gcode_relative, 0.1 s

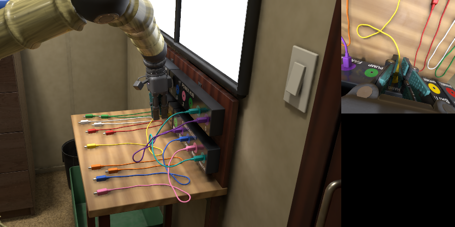R 727 -344 844, 10 -4 -99, 38 93 0, 12. Camera -18 -1250 1366, 60 69 -41, 76 -65 4

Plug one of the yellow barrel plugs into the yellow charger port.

G91 G1 X0.0 Y-0.1 Z0.0 A0.0 B0.0 C0.0 S26.0
